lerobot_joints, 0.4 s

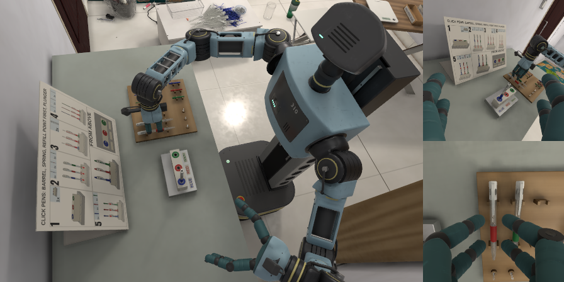R joints 79 25 -69 78 -104 103 -40, 541 -117 67, 0 -1 -100, -1 -100 1, 19, tips 18 -18 131, 19 18 131, -19 18 131, -19 -18 131. L joints 21 45 37 117 -77 93 -91, 434 322 306, 61 -73 -30, -66 -68 32, 112, tips 19 66 131, 19 -66 131, -19 -66 131, -19 66 131. Torso joints 539. Base. Camera 556 362 875, -23 -41 -88, -96 27 12
{"right_j1.pos": 78.5, "right_j2.pos": 24.8, "right_j3.pos": -69.2, "right_j4.pos": 78.3, "right_j5.pos": -104.1, "right_j6.pos": 103.4, "right_j7.pos": -39.6, "right_grip.pos": 17, "right_thumb_x.pos": 18.3, "right_thumb_y.pos": -17.7, "right_thumb_z.pos": 131.3, "right_index_x.pos": 18.6, "right_index_y.pos": 18.0, "right_index_z.pos": 131.4, "right_middle_x.pos": -18.6, "right_middle_y.pos": 17.6, "right_middle_z.pos": 131.3, "right_ring_x.pos": -18.6, "right_ring_y.pos": -17.9, "right_ring_z.pos": 131.0, "left_j1.pos": 20.6, "left_j2.pos": 45.0, "left_j3.pos": 37.0, "left_j4.pos": 117.3, "left_j5.pos": -77.4, "left_j6.pos": 93.1, "left_j7.pos": -91.4, "left_grip.pos": 100, "left_thumb_x.pos": 18.6, "left_thumb_y.pos": 66.1, "left_thumb_z.pos": 131.0, "left_index_x.pos": 18.6, "left_index_y.pos": -66.1, "left_index_z.pos": 131.0, "left_middle_x.pos": -18.6, "left_middle_y.pos": -66.1, "left_middle_z.pos": 131.0, "left_ring_x.pos": -18.6, "left_ring_y.pos": 66.1, "left_ring_z.pos": 131.0, "t1.pos": 539.2, "forward.pos": 0.0, "left.pos": 0.0, "turn_left.pos": 0.0}

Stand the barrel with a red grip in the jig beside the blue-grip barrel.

{"right_j1.pos": 76.2, "right_j2.pos": 25.3, "right_j3.pos": -70.1, "right_j4.pos": 78.6, "right_j5.pos": -105.1, "right_j6.pos": 100.6, "right_j7.pos": -40.5, "right_grip.pos": 18, "right_thumb_x.pos": 18.2, "right_thumb_y.pos": -18.1, "right_thumb_z.pos": 131.3, "right_index_x.pos": 18.6, "right_index_y.pos": 18.8, "right_index_z.pos": 131.5, "right_middle_x.pos": -18.6, "right_middle_y.pos": 17.6, "right_middle_z.pos": 131.3, "right_ring_x.pos": -18.6, "right_ring_y.pos": -18.3, "right_ring_z.pos": 131.0, "left_j1.pos": 20.6, "left_j2.pos": 45.0, "left_j3.pos": 37.0, "left_j4.pos": 117.3, "left_j5.pos": -77.4, "left_j6.pos": 93.1, "left_j7.pos": -91.4, "left_grip.pos": 100, "left_thumb_x.pos": 18.6, "left_thumb_y.pos": 66.1, "left_thumb_z.pos": 131.0, "left_index_x.pos": 18.6, "left_index_y.pos": -66.2, "left_index_z.pos": 131.0, "left_middle_x.pos": -18.6, "left_middle_y.pos": -66.2, "left_middle_z.pos": 131.0, "left_ring_x.pos": -18.6, "left_ring_y.pos": 66.2, "left_ring_z.pos": 131.0, "t1.pos": 539.2, "forward.pos": 0.0, "left.pos": 0.0, "turn_left.pos": 0.0}
